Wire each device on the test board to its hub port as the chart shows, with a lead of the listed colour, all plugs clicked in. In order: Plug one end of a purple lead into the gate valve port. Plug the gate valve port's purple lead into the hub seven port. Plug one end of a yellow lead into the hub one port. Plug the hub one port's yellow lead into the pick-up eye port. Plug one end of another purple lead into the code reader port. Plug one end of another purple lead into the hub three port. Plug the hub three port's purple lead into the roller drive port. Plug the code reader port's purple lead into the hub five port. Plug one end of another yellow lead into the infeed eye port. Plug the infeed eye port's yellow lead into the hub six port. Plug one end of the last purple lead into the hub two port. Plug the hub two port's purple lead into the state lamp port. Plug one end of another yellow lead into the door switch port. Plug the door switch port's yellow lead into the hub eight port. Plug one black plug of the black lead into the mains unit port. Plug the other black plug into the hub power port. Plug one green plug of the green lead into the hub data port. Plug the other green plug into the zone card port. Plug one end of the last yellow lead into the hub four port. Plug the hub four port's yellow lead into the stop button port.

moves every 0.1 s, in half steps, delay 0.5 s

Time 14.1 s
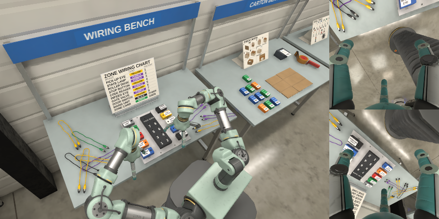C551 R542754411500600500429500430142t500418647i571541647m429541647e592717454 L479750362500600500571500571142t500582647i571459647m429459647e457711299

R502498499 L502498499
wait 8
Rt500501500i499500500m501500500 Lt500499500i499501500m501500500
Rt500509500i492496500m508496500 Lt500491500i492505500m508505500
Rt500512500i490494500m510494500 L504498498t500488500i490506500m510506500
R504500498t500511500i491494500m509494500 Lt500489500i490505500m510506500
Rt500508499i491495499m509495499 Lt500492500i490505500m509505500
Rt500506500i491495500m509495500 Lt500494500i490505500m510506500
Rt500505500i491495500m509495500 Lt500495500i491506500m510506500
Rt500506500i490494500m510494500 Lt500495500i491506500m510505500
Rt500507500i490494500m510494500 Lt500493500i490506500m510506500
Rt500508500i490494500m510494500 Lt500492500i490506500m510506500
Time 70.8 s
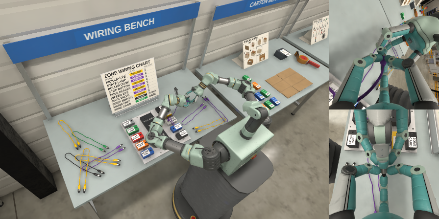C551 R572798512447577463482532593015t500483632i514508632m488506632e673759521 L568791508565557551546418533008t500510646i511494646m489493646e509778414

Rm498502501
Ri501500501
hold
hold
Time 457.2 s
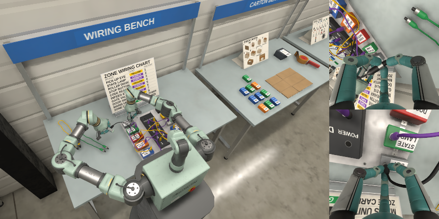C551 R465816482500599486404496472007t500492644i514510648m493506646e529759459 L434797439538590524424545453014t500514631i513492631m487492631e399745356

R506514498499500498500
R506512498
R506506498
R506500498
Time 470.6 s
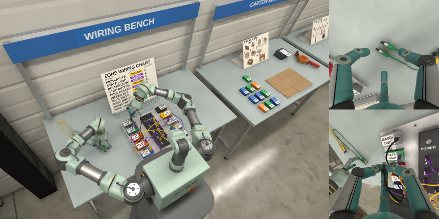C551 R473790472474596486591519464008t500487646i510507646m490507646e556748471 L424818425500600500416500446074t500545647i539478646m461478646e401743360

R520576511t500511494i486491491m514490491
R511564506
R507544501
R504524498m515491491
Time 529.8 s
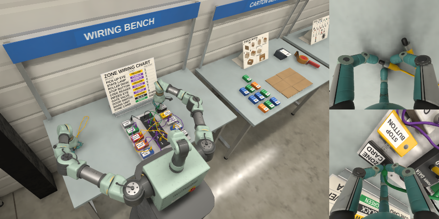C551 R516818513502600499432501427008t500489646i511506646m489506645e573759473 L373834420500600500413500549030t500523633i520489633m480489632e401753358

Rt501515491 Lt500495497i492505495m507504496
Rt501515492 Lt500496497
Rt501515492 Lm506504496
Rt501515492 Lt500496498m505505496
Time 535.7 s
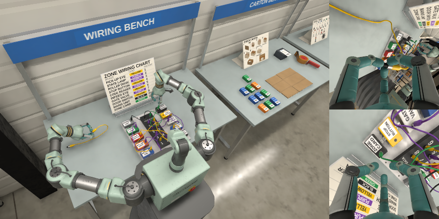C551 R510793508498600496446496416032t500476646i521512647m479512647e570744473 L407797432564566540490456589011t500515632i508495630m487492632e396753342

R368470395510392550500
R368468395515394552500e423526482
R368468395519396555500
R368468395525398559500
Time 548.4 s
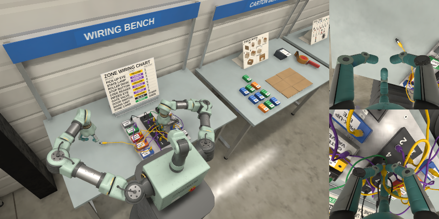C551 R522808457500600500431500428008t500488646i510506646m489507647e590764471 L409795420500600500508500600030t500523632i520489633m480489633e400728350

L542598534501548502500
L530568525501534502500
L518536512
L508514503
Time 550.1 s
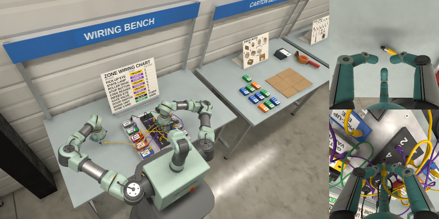C551 R523810457497600502431499428008t500488646i510506646m489507647e591766470 L417823433500600500544500590030t500523632i520489633m480489633e404744366

R501522497 L501516497t500495500m505503500
R501522497 Li496503500
R501524497t500514493i484490490m519488488 Lt500496500i496502500m504502500
R501524497t500515492i482489488m521487486 Lt500500499i498501498m503501498
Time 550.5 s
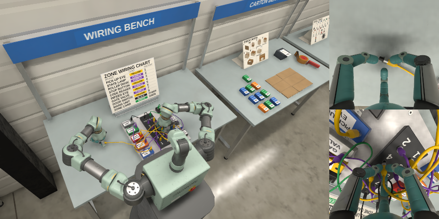C551 R523814457494600503431498428008t500488646i510506646m489507647e594769469 L416832435500600500541500591030t500523632i520489633m480489633e405750368

R501522497t500517491i480488486m523486484 L502498499t500497498i494503496m507504496
Lt500494496i491506493m510506493
R502518499 L502494499i492505495m508505494
L502486499t500493496
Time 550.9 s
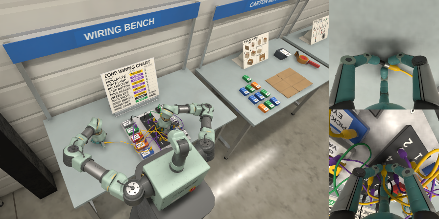C551 R523816457493600504431498428008t500488646i510506646m489507647e594770469 L416834435500600500541499591020t500518632i516491633m484491633e405751369

L502470499t500494497i494503498m507505496
L502456499i494503498
L502450499t500494496i494503497m507506495
L502454499
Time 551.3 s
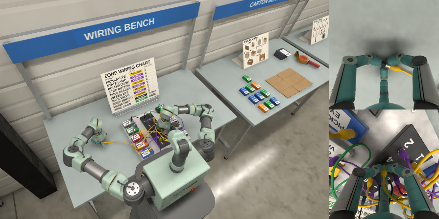C551 R523817457493600504431498428008t500488646i510506646m489507647e594771469 L416834435500600500541499591014t500517632i513493630m488493631e406751369

L500468500
hold
L500492500
hold
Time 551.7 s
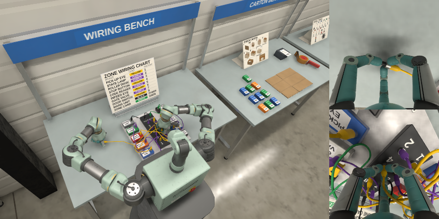C551 R523817457493600503431498428008t500488646i510506646m489507647e594771469 L416830435500600501541499591014t500516632i512493631m488492632e405749368

hold
Lt500493496m507507494
hold
hold
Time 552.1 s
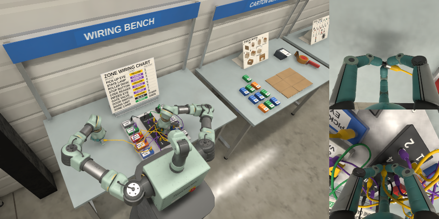C551 R523817457493600503431498428008t500488646i510506646m489507647e594771469 L416826435500600501541499591014t500516632i512494631m488492632e405746368

hold
hold
hold
hold
R503512497 Lt500493495i495503497m507508494
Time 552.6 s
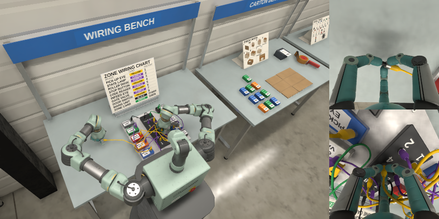C551 R523817457493600503431498428008t500488646i510506646m489507647e594771469 L416826435500600500541499591014t500516632i512493631m487493632e405746368

R503508497
R503502497
R503496497
R501492497
R501488497 Li496503498m507508494
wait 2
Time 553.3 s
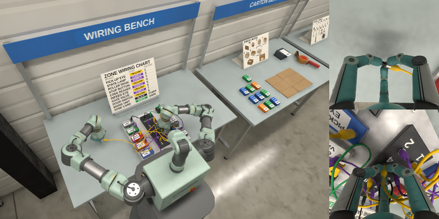C551 R523817457493600504431498428008t500488646i510506646m489507647e594771469 L416826435500600500541499591014t500516632i512494631m487493632e405746368

L501496497
hold
R501490497
hold
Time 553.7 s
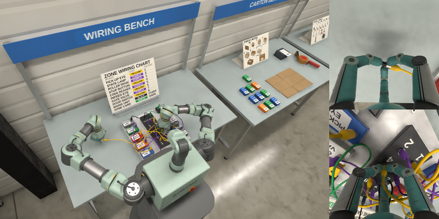C551 R523817457494600503431498428008t500488646i510506646m489507647e594771469 L416826435500600500541500591014t500516632i512494631m487493632e405746368

hold
Rt500515492i482490488m521488486 L507490495501498497500
Rt500506496i492495494m510494493 L513476495504494494500
Rt500495499i504502499m498501498 L530446490509486481500
Rt500491500i508505500m493504499 L548414485517476469500
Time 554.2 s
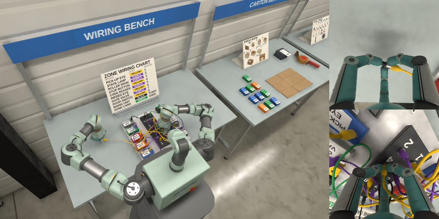C551 R523817457493600503431498428008t500488646i510506646m489507647e594771469 L416826435500600500541500591014t500516632i512494631m487493632e405746368

Rt500491501i508505501m492504500 L571392479522468454500
Rt500494501i508505502m493504501 L591386475523462447500t500492494m507509493
R501498497t500499500m495503501 L614400472523460441500t500491493i495504497m508510492
R501494497i504503501 L632420469520460438500t500490493i493505496m510511491
R501484497m498501500 L641442465517462437500i493505495m510511490
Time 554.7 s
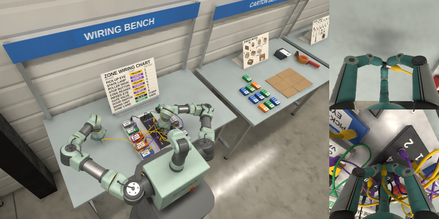C551 R523816457493600503431498428011t500487646i511506646m488507647e594771469 L417823435503600502539497592014t500516632i512494631m487493632e404745366

R501468497 L640454466514466440500
R501452497i501501500 L613468470511474452500t500489492i494505496
R501436497 L582476479507484465500
R499422498i499499500m501499500 L547486487
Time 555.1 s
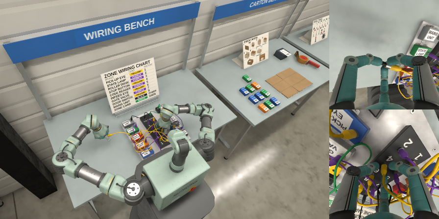C551 R523816457493600503431498428028t500479647i519511647m481511647e594770469 L433805432529594519515476596013t500516631i512494631m487493632e398745351

R497410499500498500500i498498500m502499500 L523492493502496488500t500493495i499502500m507509494
R490408496499484503500
R479414491497466508500t500496500i502501499m498501500 Lt500492494
R462430481496438517500 Li497502498
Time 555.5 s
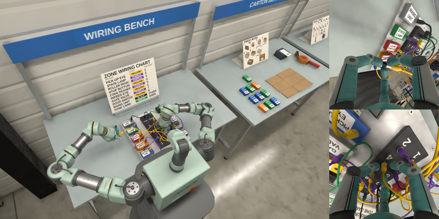C551 R523811457493600503431498428030t500479646i521512647m480512646e594767470 L453798428550580532490468594013t500516631i511494631m487494632e396753344

R445444477495412524500i502501500 L502498499
R432456472498392531500 L502498499
R423462471501384539500
R421466470505380543500
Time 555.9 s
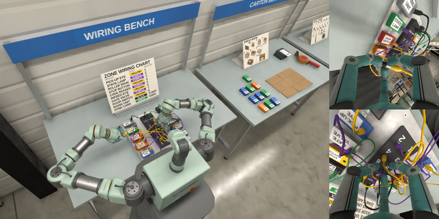C551 R522799457492600503434497425027t500479646i519511647m481511646e591758472 L457797427554577535485468594014t500517631i512494632m487494632e396754343

R421468470511382547500
R421468470517382551500
R422468469521386556500
R422468469525388559500
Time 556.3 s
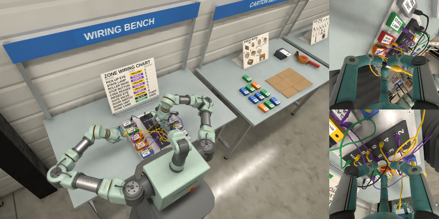C551 R515791454483598496466490407033t500475647i522512647m479512646e589756472 L457797427554576535485468594014t500517631i512494632m487494632e396755343

R421468470531392563500
R421468470536394565500
R420470468539398568500
R420470468543402573500
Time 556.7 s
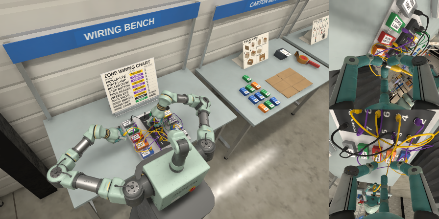C551 R500785449465592482537496407034t500475647i522512647m479512646e584758472 L457797427554576535485468594014t500517631i512494632m487494632e396755343

R422472468547406576500e458546492
R425484466550412579500 Lt500491494i498502499
R430496466552418578500
R442510470546432570500
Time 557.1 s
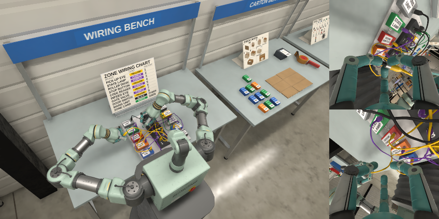C551 R489781444452583472575522438034t500475647i522512647m479512646e580761472 L457797427554576535485468594014t500517631i512494632m487494632e396755343

R457516475539448557500
R473514483524468538500
R486508488514482522500
hold
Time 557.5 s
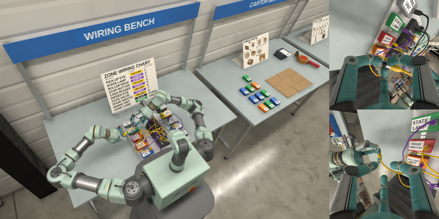C551 R475777439438568460575566495034t500475647i522512647m479512646e573769471 L457797427554576535485468594014t500517631i512494632m487494632e396755343

hold
hold
R504498498
hold
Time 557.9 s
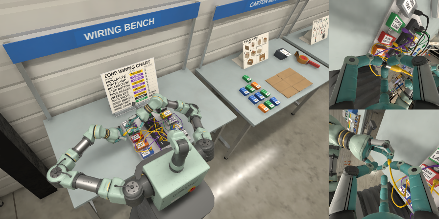C551 R468779435432557454550582528034t500475647i522512647m479512646e571776469 L457797427554576535485468594014t500517631i512494632m487494632e396755343

hold
hold
hold
R504498498
hold
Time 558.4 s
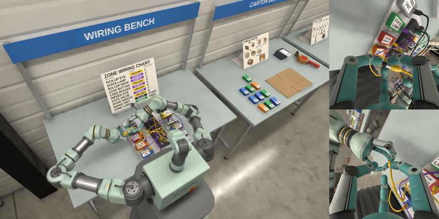C551 R467779435431555453547583530034t500475647i522512647m479512646e571776469 L457797427554576535485468594014t500517631i512494632m487494632e396755343

hold
R501500497502500499500
R496504495501500497500
R486516488504500494500
R478528483504498490500
R474538480506498489500
R474542480506498489500
R480540484
R488536488
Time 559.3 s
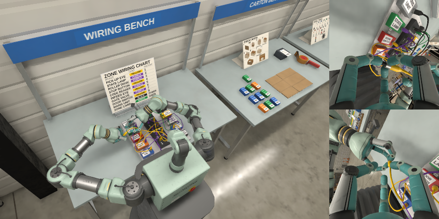C551 R467780434432556453548583530034t500475647i522512647m479512646e570776469 L457797427554576535485468594014t500517631i512494632m487494632e396755343

R494528492
R498520494
hold
Li499503499m507508494
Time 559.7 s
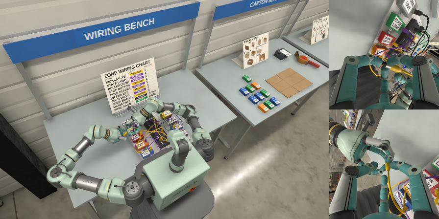C551 R463786432435561454552579533034t500475647i522512647m479512646e566776468 L457797427554576535485468594014t500517631i512494632m487494632e396755343

hold
Rt500504500i496498500m503498500
Rt500505500i495498500m504498500
Rt500505500i495497500m504498500
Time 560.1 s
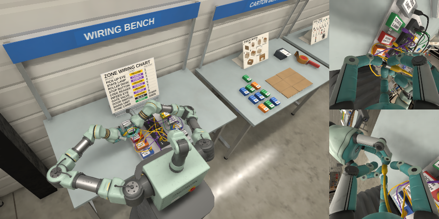C551 R462790431436562455552578533034t500475647i522512647m479512646e565778467 L457797427554576535485468594014t500517631i512494632m487494632e396755343

Rt500505500i495497500m504498500
Rt500505500i495497500m504498500
Rt500505500i495497500m504498500
Rt500505500i495497500m504497500
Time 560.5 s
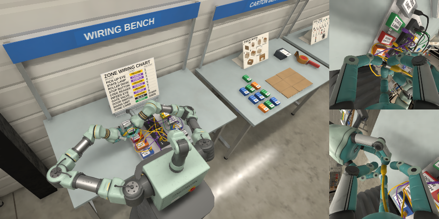C551 R462791431436562455552578533028t500478647i519511647m480511646e564778467 L457797427555576535485468594014t500517631i513494632m487493632e396755343

Rt500505500i495497500m504497500
Rt500501500i495497500m504497500
Rt500499500i499500499m502499500
Rt500507496i490494494m508496495
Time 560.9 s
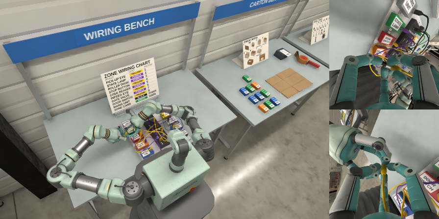C551 R462791431436562455552578533018t500483647i514508647m484509647e564778467 L457797427554576535485468594014t500517631i513494632m487493632e396755343

Rt500515493i482490488m517491490
Rt500517491i479488486m519489487
Rt500514494i483490490m515491491
hold
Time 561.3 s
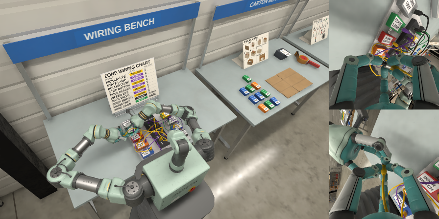C551 R462791431436562455552578533012t500486647i511506648m487507647e564778467 L457797427554576535485468594014t500516631i513494632m487493632e396755343

Li497502498
hold
hold
hold
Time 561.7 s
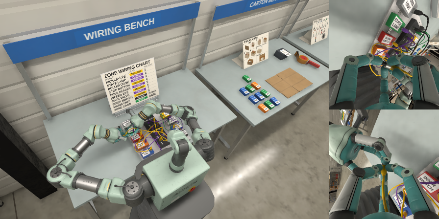C551 R462791431436562455552578533008t500488646i510506647m489506646e564778467 L457797427555576535485468594014t500516631i513495632m487493632e396755343

hold
Lt500495497i499501499m504504497
Lt500500499i499500500m501500500
Lt500502500i501499500m499499500
Lt500503500i503499500m497499500
Lt500504500i504498500m496499500
Lt500505500i506497500m494497500
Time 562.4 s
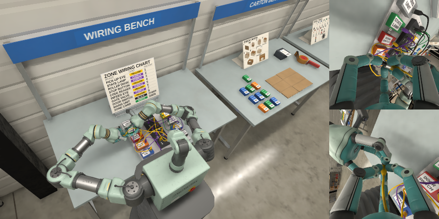C551 R462791431436562455552578533009t500488647i510506647m489507646e564778467 L457797427555576535485468594014t500516631i513494632m487493632e396755343

Lt500503500i505496500
Lt500501501
Lt500500501
Li501499501
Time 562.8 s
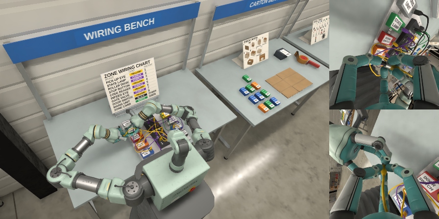C551 R462791431436562455552578533009t500488647i510506647m489507646e565779467 L457797427555576535485468594019t500519632i514493632m485492632e396755343

hold
hold
hold
hold
L498498496501500502500
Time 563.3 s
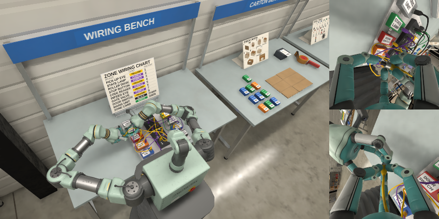C551 R462791431436562455552578533009t500488647i510506647m489507646e564778467 L457797427555576535485468594030t500523633i520489633m480489632e396755343

L492496492
R508494503 L483486485498500505500
R517486510499502498500 L472472479494500511500
R534480525495510489500 L469452478484500524500
R556478546487524473500 L474428480474500541500
R577482570479540455500 L480412484464500558500e527362575
R594488591470558439500 L480404484456500570500e549334597
R605494606468574427500t500514493i482489489m516491490 L475412482454500573500
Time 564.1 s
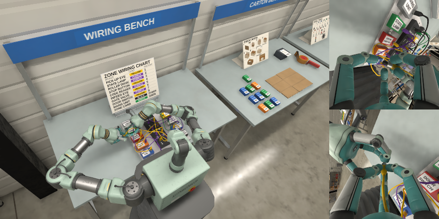C551 R462790431436562455553578533009t500488647i510506647m489507646e565778467 L455796426553578534486468594030t500523633i520489633m480489632e395753341

R609498611468586422500t500515492i480488487m518489489 L469426478459500567500
R610498613472592423500t500517491i478487485m520488487 L470446480469500552500
R607498612478596425500t500518490i477486484m521488486 L478466483481498532500
R607498612484600429500 L487482490490500517500
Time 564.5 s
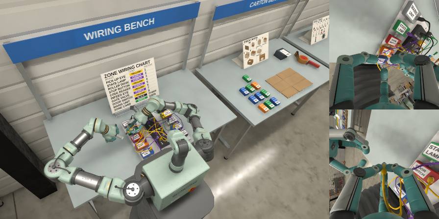C551 R472788440441570459571569517009t500488647i510506647m489507646e572771470 L450786422532592521493481598030t500523633i520489633m480489632e398736349

R606498610487604432500
R607500612493608436500
R607500612499610440500
R607502612505610444500
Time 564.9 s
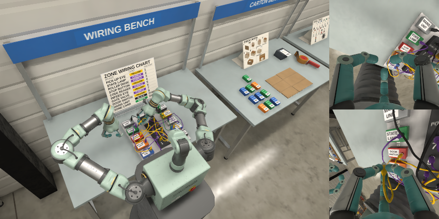C551 R486789456454583469589539476008t500488647i509506647m489507646e579763472 L445777420505600503496497600030t500523633i520489633m480489632e405720357

R604504609510608450500
R592516596513596458500
R576534579513574469500
R555554555510548478500e504524500
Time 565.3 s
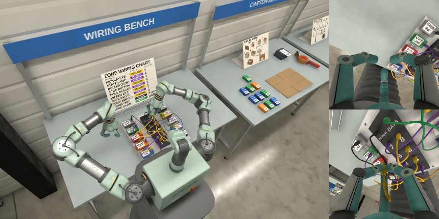C551 R505790476476596484565503424008t500488647i509506647m489507646e586750473 L444776419500600500496500600030t500523633i520489633m480489632e407716359

R536572535t500515492i481488487m518489488
R523578519t500512494i484490490m515491491
R513570510
R506552504t500513493
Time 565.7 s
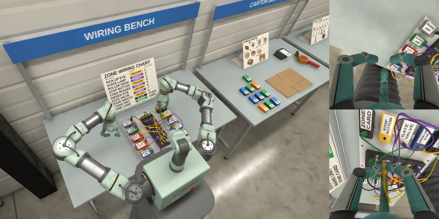C551 R519791491493600496521497402008t500488647i509506647m489507646e589745473 L444776419500600500496500600030t500523633i520489633m480489632e407716359

R502532499i483490489
R501516497
hold
hold
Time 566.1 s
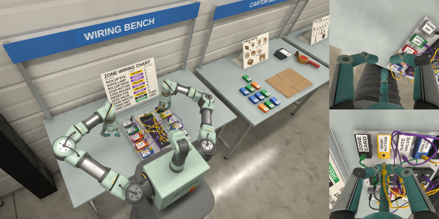C551 R525802497500600499506499400008t500488647i510506647m488507646e590749472 L444776419500600500496500600030t500523633i520489633m480489632e407716359

hold
hold
hold
hold
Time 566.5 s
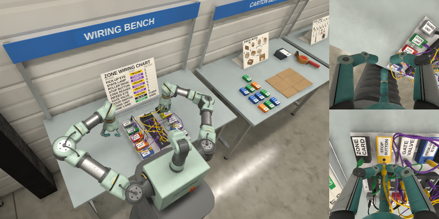C551 R525808498500600500506500400008t500488647i510506647m488507646e591754472 L444776419500600500496500600030t500523633i520489633m480489632e407716359

R498498496
L500498496
R496496495
hold
R498496496
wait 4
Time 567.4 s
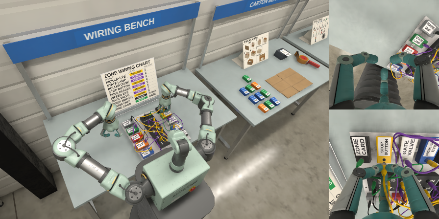C551 R525808498500600500506500400008t500488647i510506647m488507646e591754472 L444776419500600500496500600030t500523633i520489633m480489632e407716359

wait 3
R501498497
R501500497
R501506497
R501512497
R501518497
R501520497
R501522497
R501522497
R501522497
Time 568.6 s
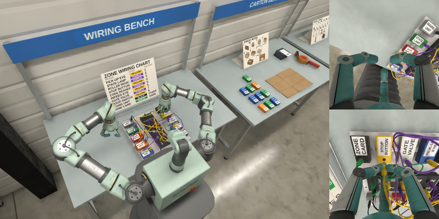C551 R525809497500600500506500400008t500488647i510506647m488507646e591755472 L444776419500600500496500600030t500523633i520489633m480489632e407716359

R501520497
R499520498
R501522497i482489488m517490490
R501524497t500515492i481488487m519489488
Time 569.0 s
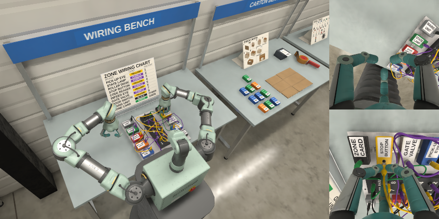C551 R525812497500600500506500400008t500488647i510506647m488507646e591757472 L444776419500600500496500600030t500523633i520489633m480489632e407716359

R501524497t500517491i479487485m521488487 L499498498
R501522497t500517490i478486484m522488485
hold
hold
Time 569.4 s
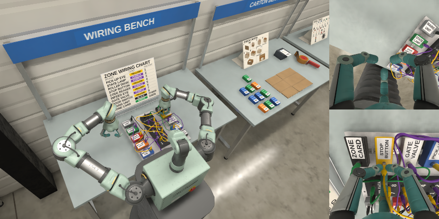C551 R525815498500600500506500400008t500488647i509506647m488507646e591758472 L444776419500600500496500600030t500523633i520489633m480489632e407716359

R501514497500500500500
hold
hold
hold
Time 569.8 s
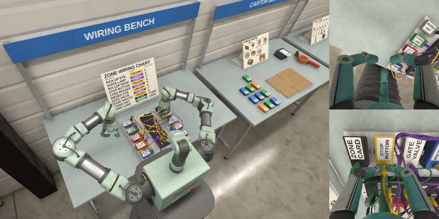C551 R525816497500600500506500400008t500488646i509506647m488506646e591759472 L444776418500600500496500600030t500523633i520489633m480489632e407716359

R501512497
R501508497
R501502497
R501496497
